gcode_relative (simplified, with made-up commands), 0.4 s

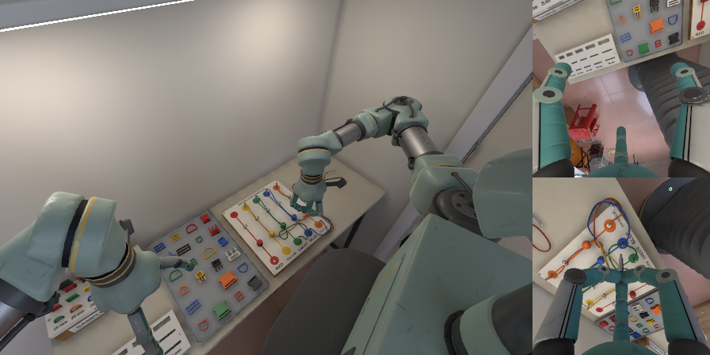R 338 -285 908, -5 -3 -100, -20 98 -1, 0, tips 0 -8 134, 6 5 134, -7 4 134. L 405 171 1070, 0 0 -100, 0 -100 0, 142, tips 0 82 147, 71 -41 147, -71 -41 147. Base. Camera 159 149 1537, 43 -54 -73, -78 -62 -1

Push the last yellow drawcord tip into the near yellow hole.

T1 G91 G1 X11.1 Y64.3 Z-38.1 A-1.0 B0.1 C-14.1 S0.0
T2 G91 G1 X-0.2 Y0.8 Z0.0
